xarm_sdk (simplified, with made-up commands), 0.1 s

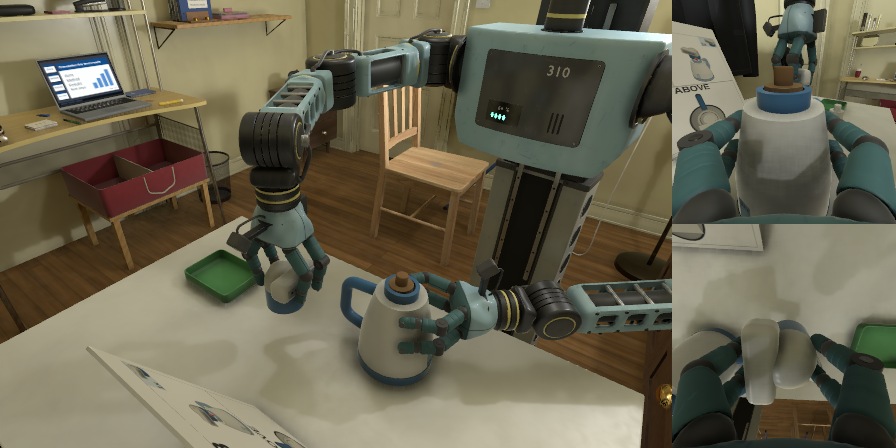R 600 -121 135, -1 1 -100, 21 -98 -1, 58, tips 18 -40 131, 19 35 131, -19 34 131, -19 -43 131. L 496 24 101, 71 -71 -1, -71 -71 -1, 69, tips 18 42 131, 19 -43 131, -19 -56 131, -19 56 131. Base. Camera 882 264 522, -61 -60 -52, -71 71 1
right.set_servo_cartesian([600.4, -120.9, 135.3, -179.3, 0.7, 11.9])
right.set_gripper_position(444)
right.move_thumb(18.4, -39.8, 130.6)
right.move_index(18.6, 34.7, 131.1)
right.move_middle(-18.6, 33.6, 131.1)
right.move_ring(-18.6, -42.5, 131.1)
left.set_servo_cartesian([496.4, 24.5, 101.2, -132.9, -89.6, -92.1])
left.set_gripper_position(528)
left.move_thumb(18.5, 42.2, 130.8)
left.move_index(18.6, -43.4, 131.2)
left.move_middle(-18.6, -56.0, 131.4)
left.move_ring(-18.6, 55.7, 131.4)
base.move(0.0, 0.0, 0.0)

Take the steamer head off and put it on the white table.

right.set_servo_cartesian([601.1, -122.1, 76.2, -179.4, 0.3, 12.0])
right.set_gripper_position(330)
right.move_thumb(18.4, -16.3, 126.1)
right.move_index(18.6, -3.8, 117.3)
right.move_middle(-18.6, -4.4, 117.4)
right.move_ring(-18.6, -2.8, 121.2)
left.set_servo_cartesian([494.8, 26.3, 101.1, -108.7, -89.7, -116.4])
left.set_gripper_position(414)
left.move_thumb(18.5, 16.2, 126.8)
left.move_index(17.6, -2.5, 122.2)
left.move_middle(-19.6, -16.1, 129.4)
left.move_ring(-19.6, 19.6, 130.5)
base.move(-0.1, 0.1, 0.0)
